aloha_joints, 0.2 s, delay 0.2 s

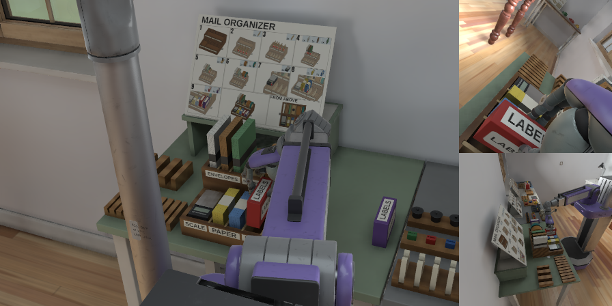R joints -14 84 49 42 -76 -84, 545 257 926, 0 8 -100, 0 100 8, 29, tips 15 24 122, 25 68 123, 6 69 123, -8 28 65, -17 31 56. Torso joints 676. Base. Camera -569 -230 1822, 75 38 -54, 41 -91 -7
[-0.248, 1.460, 0.049, 0.725, -1.324, -1.461, 0.31, 0.015, 0.024, 0.122, 0.025, 0.068, 0.123, 0.006, 0.069, 0.123, -0.008, 0.028, 0.065, -0.017, 0.031, 0.056, 0.676, 0.000, 0.000, 0.000]

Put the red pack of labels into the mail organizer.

[-0.248, 1.453, 0.050, 0.726, -1.320, -1.466, 0.15, 0.018, 0.048, 0.114, 0.022, 0.053, 0.120, 0.006, 0.059, 0.119, -0.008, 0.028, 0.063, -0.016, 0.031, 0.058, 0.676, 0.000, 0.000, 0.000]
